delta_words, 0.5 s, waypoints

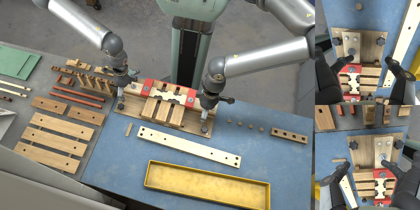R -169 949 551, 1 100 0, 29 0 96, 76, tips 0 -53 145, 23 102 129, 0 41 143, -23 102 129. L 179 947 442, 0 100 0, -30 0 -96, 77, tips 0 54 145, 23 -102 130, 0 -41 143, -23 -100 131. Base. Camera 1064, -3 90 44, 100 3 0

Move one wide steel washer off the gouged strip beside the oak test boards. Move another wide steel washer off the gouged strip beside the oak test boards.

R right 10 down 4 away 22 tipaway 0 close 27t500516488i500500500m500486488r500500500 L right 3 down 4 away 25 tipaway 0 close 28t500483488i500501500m500513488r500497497 B500500500
